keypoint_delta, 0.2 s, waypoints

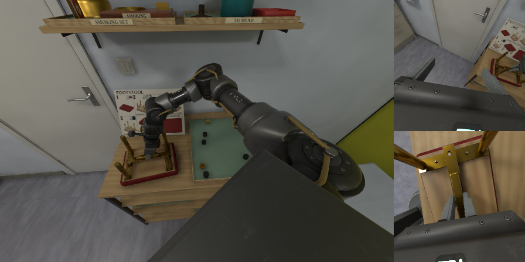R -254 578 383, -34 94 -8, -23 0 97, 19. L -574 225 -19, -39 59 71, 90 9 42, 110. Base. Head -41 46. Camera 1490, 0 72 69, 100 0 0

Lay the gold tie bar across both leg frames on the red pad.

R501506500495499519504500481 L500500500 B500500500 E500500
